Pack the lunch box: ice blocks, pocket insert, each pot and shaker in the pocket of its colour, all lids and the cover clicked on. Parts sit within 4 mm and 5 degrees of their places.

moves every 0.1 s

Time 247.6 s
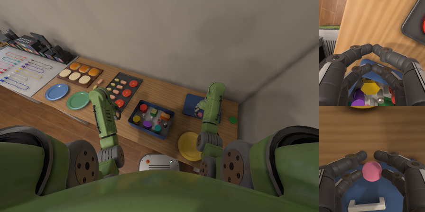C560 R573683331492597478408501540009t518486644i518511643m482524646r482476646e557633271 L424676327500600500499500600000t518507646i518494646m482493646r482507646e446633256 E500560

R443490499500495501500
R443490498500495501500
R444491497500495501500
R444492495500494501500
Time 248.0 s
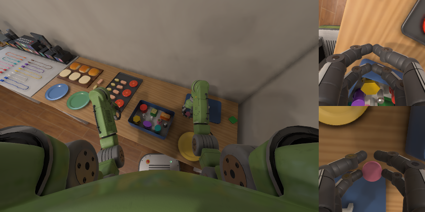C560 R550679331493597478405501533009t518486644i518511643m482524646r482476646e550629269 L424676327500600500499500600000t518507646i518494646m482493646r482507646e446633256 E500560

R444494492500494501500
R444496490500494501500
R444498487500494501500
R445499484500494501500
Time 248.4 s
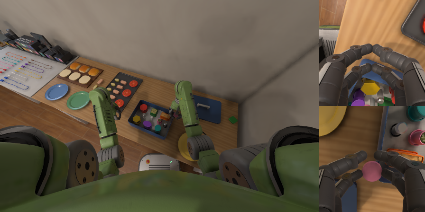C560 R527677327495597477403501524009t518486644i518511643m482524646r482476646e544629267 L424676327500600500499500600000t518507646i518494646m482493646r482507646e446633256 E500560

R447498482500495501500
R450498482500496501500
R455498483500496501500
R468499487500497501500
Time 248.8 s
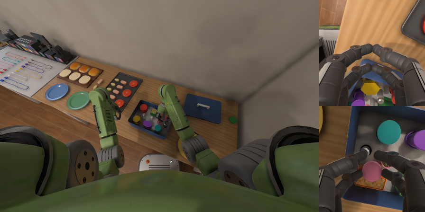C560 R506677320497597477402501517009t518486644i518511643m482524646r482476646e539630266 L425676327500600500499500600000t518507646i518494646m482493646r482507646e447633256 E500560

R480499492
R492499496
R498499498
hold
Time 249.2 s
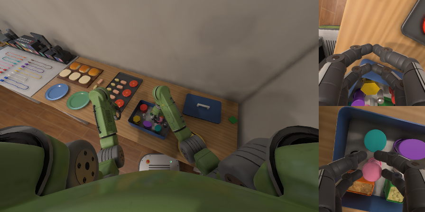C560 R501677318497597477401500516009t518486644i518511643m482524646r482476646e538630265 L425676327501600500499500600000t518507646i518494646m482493646r482507646e447633256 E500560

hold
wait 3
Lt500498499
R502500499
hold
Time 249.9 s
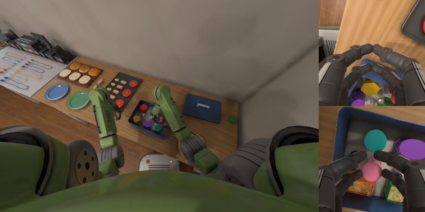C560 R501677318496597477401500516009t518486644i518511643m482524646r482476646e538630265 L425676327501600500499500600000t518507646i518494646m482493646r482507646e447633256 E500560

hold
Re500479499
Lr500496499
hold
R499502502
R496507505e497500506
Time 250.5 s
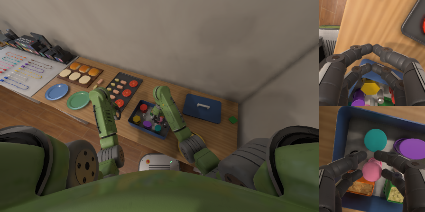C560 R501678319496597477401500516009t518486644i518511643m482524646r482476646e538631266 L425676327501600500499500600000t518507646i518494646m482493646r482506646e447633256 E500560

R495512506e497501506
R497516504e498503503
R500516501e500505500
R501512500
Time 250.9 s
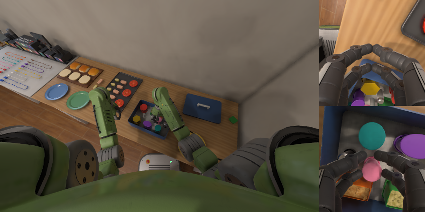C560 R499683321496597477401500516009t518486644i518511643m482524646r482476646e537631267 L425676327501600500499500600000t518507646i518494646m482493646r482506646e447633256 E500560

R501507499t500498501i500502501m500489497r500510497
Rt500492502i500510503m500497499r500503499
R500500499t500485502i500518503m500505500r500495500
Rt500485502i500518503m500508501r500493501
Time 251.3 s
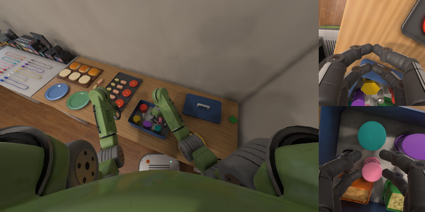C560 R499685321496597477401500516032t518475646i518523646m482526646r482473646e537632267 L425676327501600500499500600000t518507646i518494646m482493646r482506646e447633256 E500560

Rm500508500r500492500
Rm500505500r500495500 Lt500497499
Rt500499500m500502500r500498500
hold
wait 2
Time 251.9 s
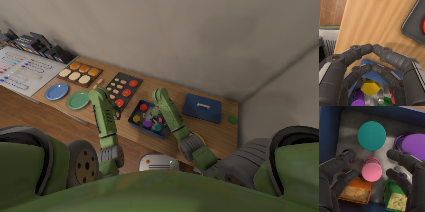C560 R499685321496597477401500516047t518468647i518531647m482532647r482468646e537632267 L425676327501600500499500600000t518507646i518494646m482493646r482506646e447633256 E500560

R501493498502500500500
R500488497504500500500t500503500i500497500m500497500r500503500
R500490498t500505500i500495500m500495500r500505500
Rt500505500i500495500m500495500r500505500
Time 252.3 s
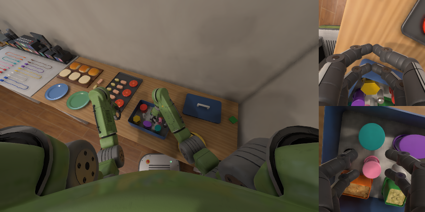C560 R499682321496598481401500516040t518472647i518528647m482529647r482471646e537632265 L425676327501600500499500600000t518507646i518494646m482493646r482506646e447633256 E500560

Rt500505500i500495500m500495500r500505500
Rt500505500i500495500m500495500r500505500
R500499499t500505500i500495500m500495500r500505500 Lt500498499
Rt500505500i500495500m500495500r500505500
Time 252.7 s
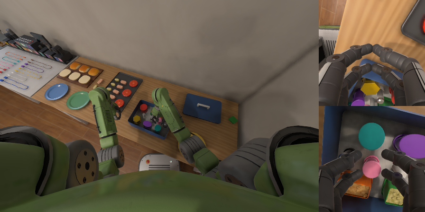C560 R499682320496598480401500516028t518478647i518522647m482523647r482477646e537632265 L425676327501600500499500600000t518507646i518494646m482493646r482506646e447633256 E500560

Rt500505500i500495500m500495500r500505500
Rt500505500i500495500m500495500r500505500
Rt500505500i500495500m500495500r500505500
Rt500505500i500495500m500495500r500505500
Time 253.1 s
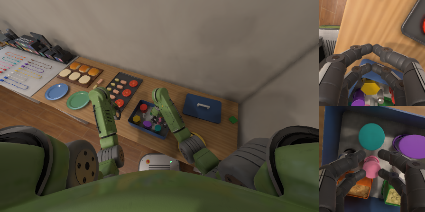C560 R499682320496598480401500516016t518484647i518517647m482517647r482482646e537632265 L425676327501600500499500600000t518507646i518494646m482493646r482506646e447633256 E500560

Rt500505500i500495500m500495500r500505500
Rt500505500i500494500m500495500r500505500
Rt500505500i500494500m500495500r500505500
Rt500505500i500494500m500495500r500505500
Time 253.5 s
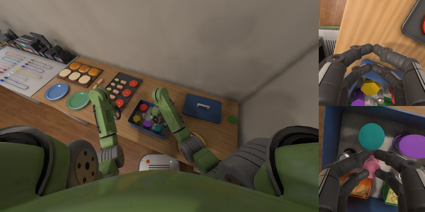C560 R499682320496598480401500516003t518491647i518510647m482512647r482488647e537632265 L425676327501600500499500600000t518507646i518494646m482493646r482506646e447633256 E500560

Rt500505500i500494500m500495500r500505500
R501500499t500504500i500495500m500495500r500505500 Lr500497499
R501504498t500503500m500495500r500505500
R500509498t500503499i500495498m500497499r500503499
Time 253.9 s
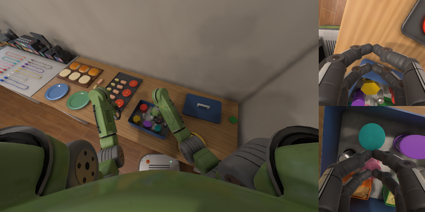C560 R499683320496598481401500516000t518494647i518507648m482507647r482493647e537632265 L425676327501600500499500600000t518507646i518494646m482493646r482507646e447633256 E500560

R500511497t500505498i500491497m500494498r500505498 Lr500497498
R501514496m500495498r500505498
R501517495t500505498i500492497
R502519495
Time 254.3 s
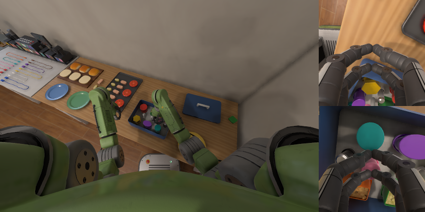C560 R498684322496599483401499517000t518494647i518506648m482505645r482492645e537633266 L424676328500600500499500600000t518507646i518494646m482494645r482507645e446633258 E500560

R502519495i500493496
R502519496
Rt500504498
Ri500494497
R503517496 L499501502
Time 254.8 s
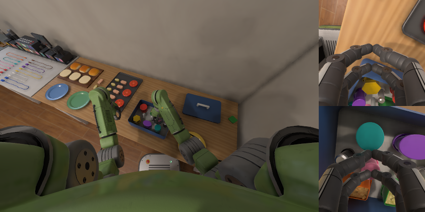C560 R498684322496599485401499517000t518494647i518506647m482505645r482491645e537634266 L424675328500600500499500600000t518507646i518494646m482494645r482507645e446633258 E500560

R503509496t500501498i500497498m500498500r500505500 L496502503500497500500t500500499i500501499m500500499r500499499
R505499497t500497499i500502499m500502501r500501501 L492504504500494500500t500504500i500496500m500495501r500505501
R516487501497499500500t500494500i500505500m500505502r500497502 L490504504500493500500t500508500i500490500m500489501r500510501
R530478507500500500500i500505500 L489503502500492500500t500506501i500492501m500492501r500508501
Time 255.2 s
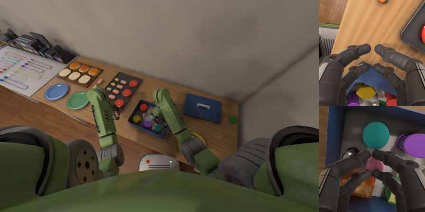C560 R503680320497598482401500516003t518490646i518509647m482508646r482491646e539632263 L421677328501600500492500600009t518513646i518489646m482487646r482513646e446633257 E500560

R543480511502500499500 L490502500500492500500t500506501i500492501m500492501r500508501
R551490513503500499500 L491503499500493500500t500504500i500494500r500505500
R554497513504500499500t500501500 L490503500500493501500t500505500i500495500m500495500r500505500
R555499512504500499500t500502500i500498500m500497500r500503500 L489504502500492501500m500497500r500503500
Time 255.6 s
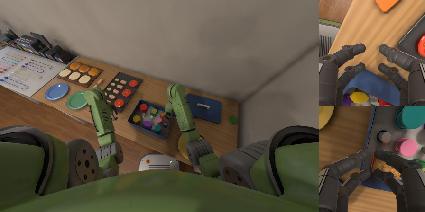C560 R523676327497599487401499516007t518489647i518512647m482510647r482490647e543629262 L417679329500600500481500598022t518519646i518482647m482481647r482519647e444634260 E500560

R555498509504500499500t500505500i500495500m500495500r500505500 L489505502500492500500t500504500i500496500m500496500r500504500
R556498506505500498500t500505500m500495500r500505500 L489504502500493500500t500503500i500496500
R556498501505500498500t500505500i500495500m500496500r500504500 L490504501500493500500t500504500i500495500m500496500r500504500
R557499498505500498500t500502499i500496498m500495498r500505498 L490503501501492501500
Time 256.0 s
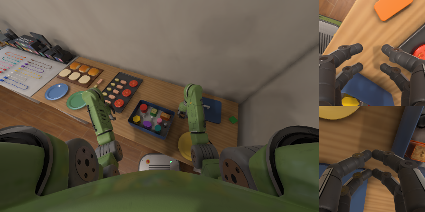C560 R546676328498600493401499516000t518494647i518507647m482507648r482493647e548630258 L412681330501600500470501595031t518523646i518477647m482477647r482523647e443634261 E500560

R557499496504500498500t500506497i500490496m500489495r500511495 L490504501501492501500t500504500i500496500m500496500r500504500
R556499495504500498500i500492497m500490496r500510496 L489504501500493501500m500498500
R553498494503500499500t500504498i500495498m500493497r500507497 L490504501500493500500t500505500i500495500m500495500r500505500
R548499494503500499500t500504499i500495498 L490504502500492500500t500502500i500497500m500497500r500502500
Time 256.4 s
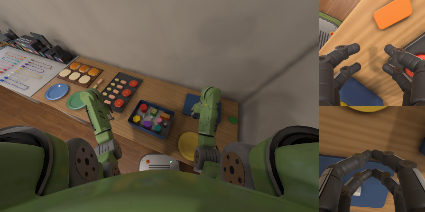C560 R568675327498600498401499516000t518494646i518506647m482506647r482494647e551630255 L408682331500600500460500592040t518528647i518472647m482472647r482528647e441635263 E500560

R537499495 L489504502500492500500t500505500i500494500m500494500r500505500
R524499496502500499500t500503499i500495498r500506497 L489504501500493500500t500502500i500497500m500498500r500503500
R511499498501500499500t500503498 L489504501500493500500t500506500i500494500m500494500r500506500
R504500498m500494497 L489504501500492500500t500502500i500498500m500498500r500503500
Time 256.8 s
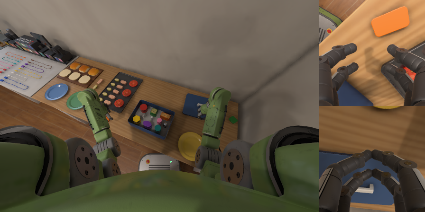C560 R576675326499600500401499516000t518494646i518506647m482506647r482494647e552630254 L403684332501600500450501587050t518533647i518467647m482468647r482532647e439635265 E500560

L489504501501492501500t500506500i500494500m500494500r500506500
R500500499i500496498 L490504501501493501500t500502500i500498500m500497500r500503500
L490504501500493500500t500506500i500494500m500493500r500506500
Rr500505498 L490503502500493500500t500502500i500498500m500497500r500502500
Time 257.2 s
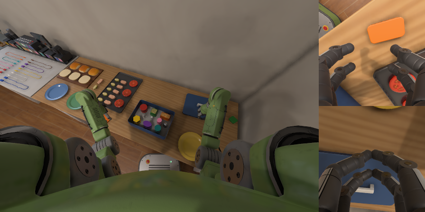C560 R576675326500600500401500516000t518494646i518506646m482506647r482494647e553630254 L399686333500600500441500581059t518538647i518463647m482462647r482537647e437636267 E500560

Rm500495497 L489504502500492500500t500507500i500493500m500494500r500507500
L489504501500492500500t500502500i500497500m500498500r500503500
L489504501500493500500t500507500i500493500m500493500r500507500
Rt500502499m500495498 L490503501500493501500t500502500i500497500m500497500r500502500
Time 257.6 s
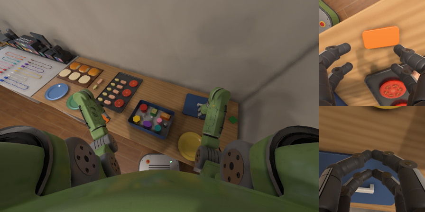C560 R576675326500600500401500516000t518494646i518506646m482506646r482494647e553630254 L394688334501600500433500574070t518543647i518457647m482457647r482543647e435635269 E500560

L490503501500493501500t500507500i500493500m500493500r500507500
L490504501500492500500t500502500i500497500m500497500r500503500
L489504502501492500500t500506500i500493500m500493500r500507500
L489504501501492500500t500502500i500497500m500497500r500503500
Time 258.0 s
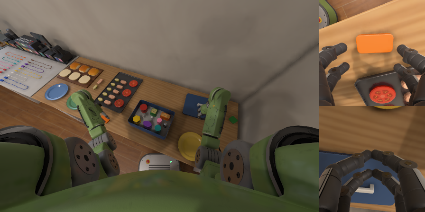C560 R576675326500600500401500516000t518493646i518506646m482506646r482494647e553630254 L390690335500600500425500566081t518549647i518451647m482451647r482549647e433635271 E500560

L490503501500493500500t500506500i500494500m500494500r500506500
Rr500504498 L492503501500494501500
Rm500495498 L495501501
hold
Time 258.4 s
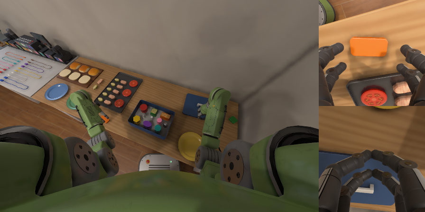C560 R576675326500600500401500516000t518493646i518506646m482506646r482494647e553630254 L387691335500600500421500561090t518553647i518447647m482447647r482553647e431635272 E500560

Rr500504498 L500499499500500500500
hold
L500500499
Rm500496498r500504498 L502506498
L503513497
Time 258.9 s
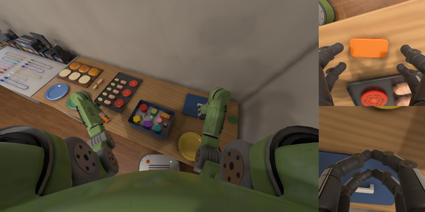C560 R576675326500600500401500516000t518493646i518506646m482506646r482494646e553630254 L387693335500600500421500561090t518553647i518447647m482447647r482553647e431635272 E500560

L504521496
Ri500497498 L503524497
L503520497
L502513498
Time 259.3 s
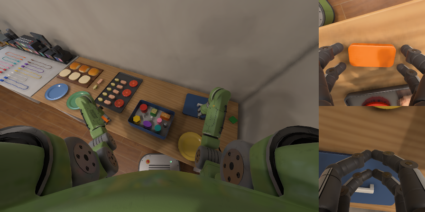C560 R576675326500600500401500516000t518493646i518506646m482506646r482494646e553630254 L388701334500600500421500561091t518553647i518447647m482447647r482553647e432637271 E500560

L501506499
hold
Rr500503498
Lt500494500i500502500m500501500r500498500
Lt500492500i500507500m500507500r500492500
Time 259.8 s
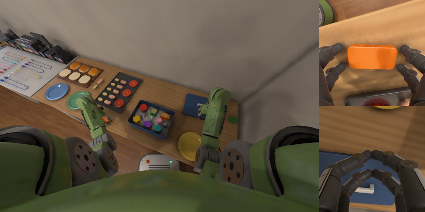C560 R576675326500600500401500516000t518493646i518507646m482506646r482493646e553630254 L388703334500600500421500561086t518550647i518448647m482447647r482552647e432637271 E500560

Lt500491500i500511500m500511500r500489500
Ri500496499 L500499499t500492500i500511500m500511500r500490500
Lt500502500i500502500m500501500r500499500
Lt500499500i500506500m500506500r500493500
Lt500494499i500512499m500511499r500488499
Lr500487499
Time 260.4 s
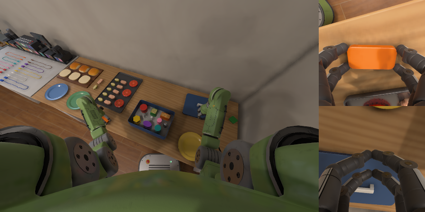C560 R576675326500600500401500516000t518493646i518506646m482506646r482493646e553630254 L388703334500600500421500561074t518545646i518455647m482454647r482546647e432637271 E500560

hold
Lt500494500m500510500
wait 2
L504490499
L509481499500500499500
L522473500500499499500
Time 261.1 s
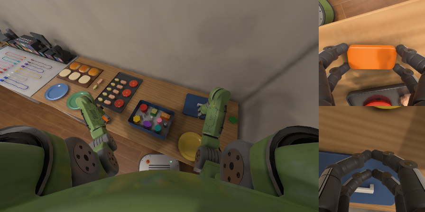C560 R576675326500600500401500516000t518493646i518506646m482506646r482493646e553630254 L390699334500600500421500561074t518545646i518455647m482454647r482546647e433637270 E500560

L535471500499498499500
L544472500499497499500
Rm500497498 L549474500499497499500
L551477500499497499500
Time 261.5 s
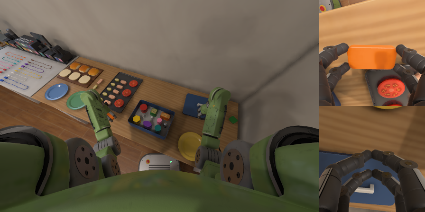C560 R576675326500600500401500516000t518493646i518506646m482506646r482493646e552630254 L406688334501600500419501558074t518545646i518455647m482454647r482546647e439637266 E500560

L552479500499497498500
L552481500499497498500
L553484500499497498500
L554487500499497498500
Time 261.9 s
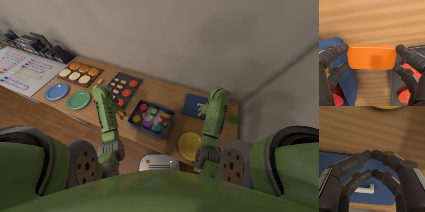C560 R576675326500600500401500516000t518493646i518506646m482506646r482493646e552630254 L427680334502600499416502555074t518545646i518455647m482454647r482546647e445637263 E500560

L555490500499497498500
L555493500499497498500
L555495500499497498500
L555496500499497499500
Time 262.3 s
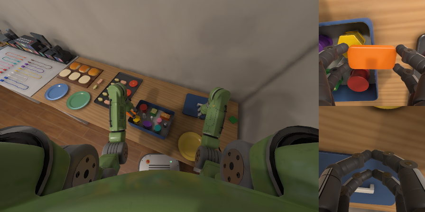C560 R576675326500600500401500516000t518493646i518506646m482506646r482493646e552630255 L450677334504600498414504551074t518545646i518455647m482454647r482546647e449636262 E500560

L556497500499497499500
L556498500500497498500
L555499500500497498500
L555499500500497498500
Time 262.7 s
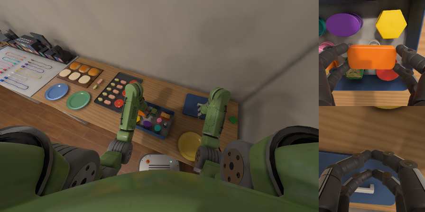C560 R576675326500600500401500516000t518493646i518506646m482506646r482493646e552630254 L473676335505600497412505547074t518545646i518455647m482454647r482546647e454637264 E500560

L555499500499497498500
L555499500499497498500
L555499500500497498500
L552499500500498498500
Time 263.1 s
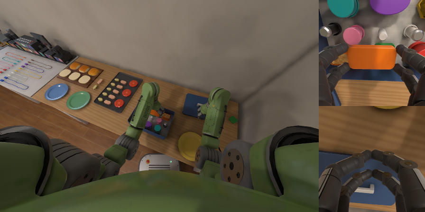C560 R576675326500600500401500516000t518493646i518506646m482506646r482493646e552630254 L495676335506600496410507543074t518545646i518455647m482454647r482546647e461637270 E500560

L547498500500498498500
L534498500500498498500
L522499500
L510499499
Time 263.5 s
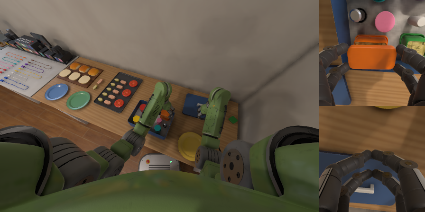C560 R576675326500600500401500516000t518493646i518506646m482506646r482493646e552630254 L510676334507600496409508541074t518545646i518455647m482454647r482546647e467636274 E500560

hold
hold
hold
hold
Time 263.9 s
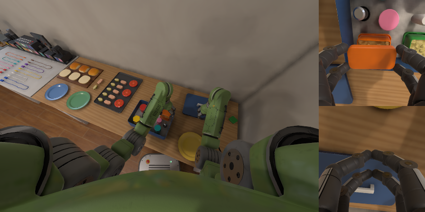C560 R576675326500600500401500516000t518493646i518506646m482506646r482493646e552630254 L511676335508600496409509541074t518545646i518455647m482454647r482546647e468636274 E500560

hold
L498500500
hold
hold
hold
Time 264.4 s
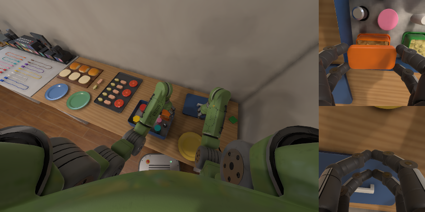C560 R576675326500600500401500516000t518493646i518506646m482506646r482493646e552630254 L511676335508600496409509541074t518545646i518455647m482454647r482546647e468636274 E500560

L499506498
L500514497
L500518497
L499516498
